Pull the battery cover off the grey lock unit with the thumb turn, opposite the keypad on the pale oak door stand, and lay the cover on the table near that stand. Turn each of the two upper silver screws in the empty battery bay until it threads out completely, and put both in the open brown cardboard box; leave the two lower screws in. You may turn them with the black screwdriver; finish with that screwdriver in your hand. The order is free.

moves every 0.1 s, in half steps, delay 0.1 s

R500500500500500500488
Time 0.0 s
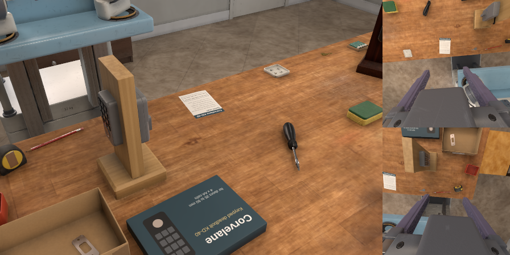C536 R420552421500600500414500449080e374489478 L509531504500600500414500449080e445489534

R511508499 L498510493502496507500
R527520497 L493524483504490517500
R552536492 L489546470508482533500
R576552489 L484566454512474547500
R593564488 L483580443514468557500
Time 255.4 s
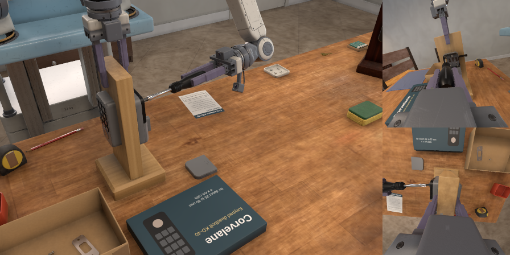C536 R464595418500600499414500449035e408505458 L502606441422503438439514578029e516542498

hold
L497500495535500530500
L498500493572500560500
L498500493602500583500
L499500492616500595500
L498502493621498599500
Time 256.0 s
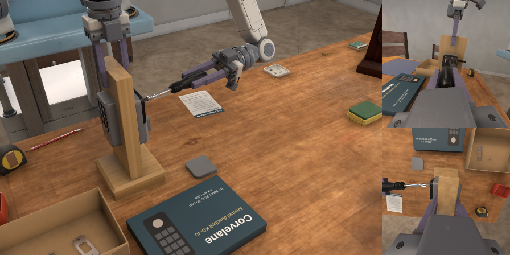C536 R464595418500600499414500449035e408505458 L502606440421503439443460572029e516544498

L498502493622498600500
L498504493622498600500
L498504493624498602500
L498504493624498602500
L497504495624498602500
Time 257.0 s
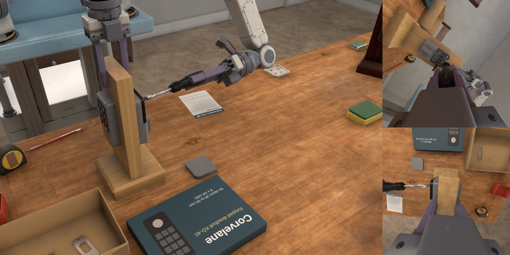C536 R464595418500600499414500449035e407505458 L502608440421498439550440437029e517548497

L493502499623498599500
L493502499623498599500
L493500499623498599500
L493500499626498599500
L493498499620498593500
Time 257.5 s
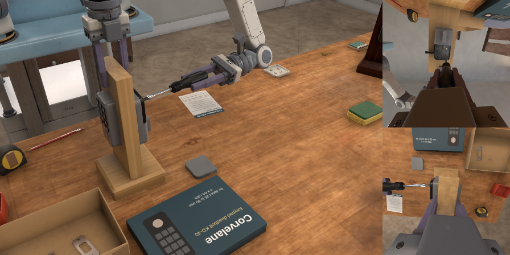C536 R464595418500600499414500449035e407505458 L502608441422498437557539428029e517547498

L494498498589498569500
L494500498554498541500
hold
hold
hold
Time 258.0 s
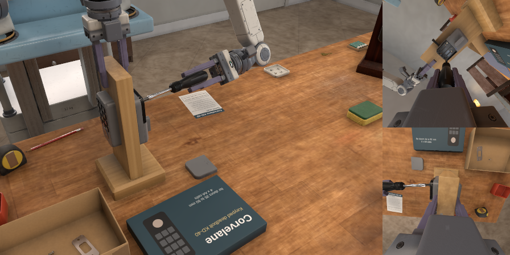C536 R464595418500600499414500449035e407505458 L502608441423498436539578451029e517545499

hold
L497500497519500514500
L498500499537500527500
L500500500543500532500
L500500500542500531500
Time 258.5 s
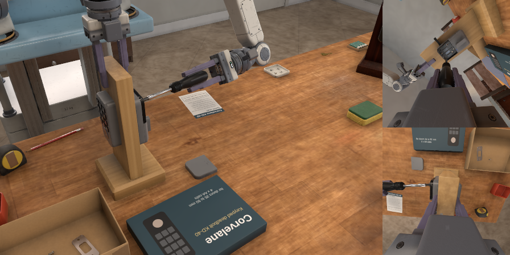C536 R464595418500600499414500449035e408505458 L502608441423499436530588462029e517545499

L502500501536498526500
L504500501530498523500
L506500505527498521500
L506502505524500521500
L509504508524500521500
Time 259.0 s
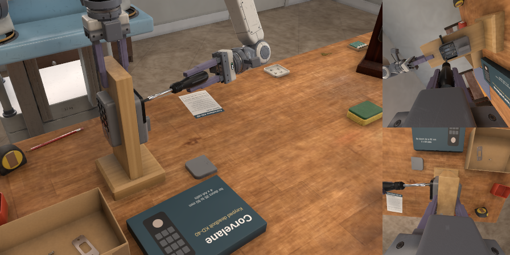C536 R464595418500600499414500449035e408505458 L502608442424500436515597482029e517544499

L509506508524500521500
L514504502520504517500
L517502496515510513500
L522502490511514509500
L523502488510516506500
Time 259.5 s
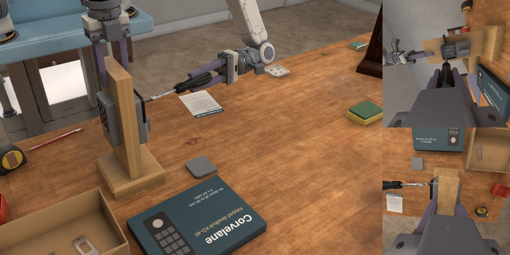C536 R464595418500600499414500449035e408505458 L505609442421500439504600495029e518548499

L523502488509516505500
L520500489509516505500
L513500491506512505500
hold
hold
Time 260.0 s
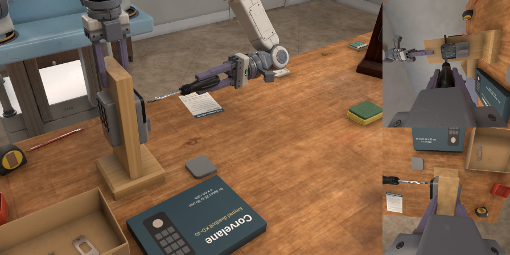C536 R464595418500600499414500449035e408505458 L508609440416501447501600500029e519554496

hold
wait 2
L492500493
L484500488
L478500486
L479498487
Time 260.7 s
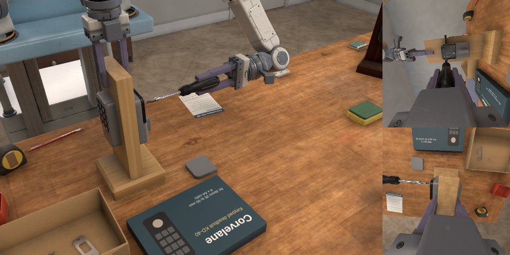C536 R464595418500600499414500449035e408505458 L507609439415500447501600500029e518553495

L481498489
L482498490
hold
hold
hold
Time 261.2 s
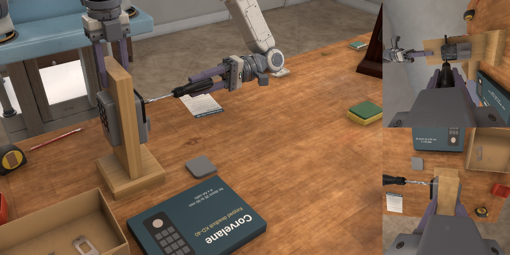C536 R464595418500600499414500449035e408505458 L504609437415500447500600500029e517552494

L502496501
L510480506
L521464513
L521464513
L516476509
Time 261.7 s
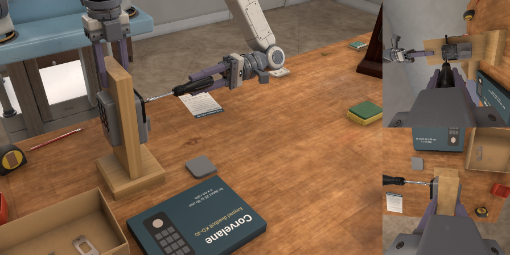C536 R464595418500600499414500449035e408505458 L505606438415501447501600501029e517549495

L515506507
L516528509
L513536509
hold
hold
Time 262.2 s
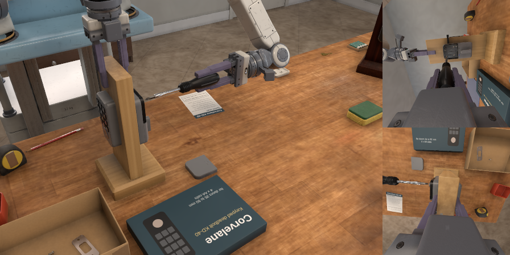C536 R464595418500600499414500449035e407505458 L508608440415500447500600500029e519553496

L502504501
hold
hold
L498500493
L493500486
L490500484
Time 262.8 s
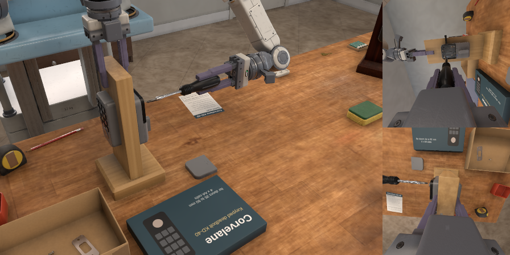C536 R464595418500600499414500449035e408505458 L508609440415500447500600500029e518554496

L488500487
L486498488
L487498491
L490498494
hold
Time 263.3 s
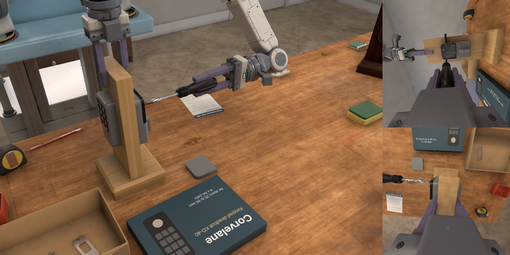C536 R464595418500600499414500449035e408505458 L506609437415500447501600500029e517553494

L498496499
L500492500
L500488500
L500486500
L500484500
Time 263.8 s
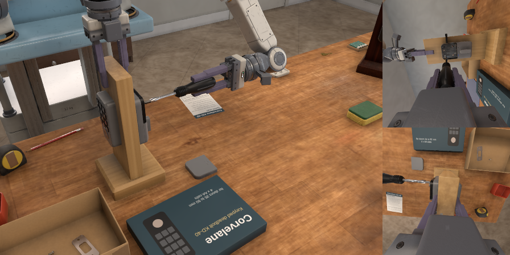C536 R464595418500600499414500449035e407505458 L505608437415501447501600500029e517551494

L500484500
L500484500
L500484500
L500486500
hold
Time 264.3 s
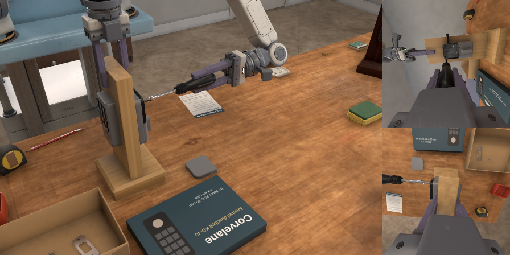C536 R464595418500600499414500449035e407505458 L506605437416503446503600501029e516548495

hold
hold
hold
L500504500
L503512500
L504520501
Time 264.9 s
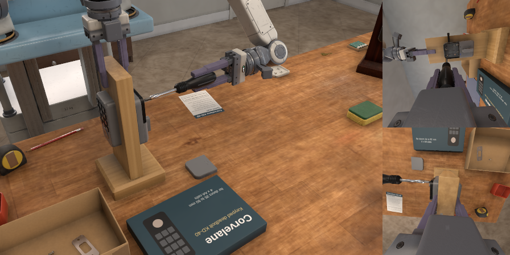C536 R464595418500600499414500449035e408505458 L506605437416502446502600501029e517549495

L507524504
L509522508
L512514513
L514508517
L514506517
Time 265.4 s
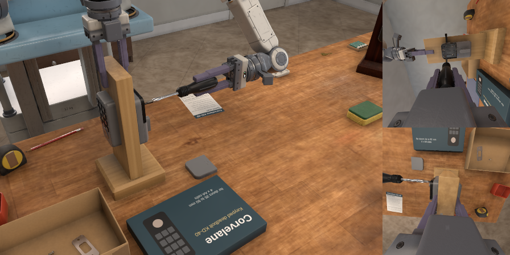C536 R464595418500600499414500449035e408505458 L507609438415500447500600500029e518554495

L511504512
hold
L503500503
hold
hold
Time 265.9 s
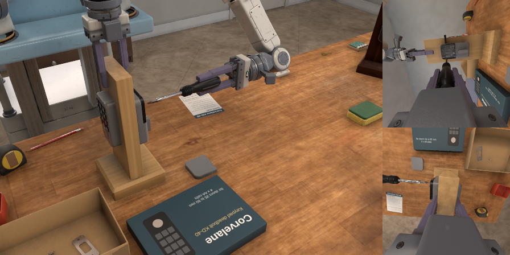C536 R464595418500600499414500449035e408505458 L509609440415500447500600500029e519554496

L500500503463496476500
L499500504428492451500
L499500504399488431500
L499500502387486420500
L500500497383486415500
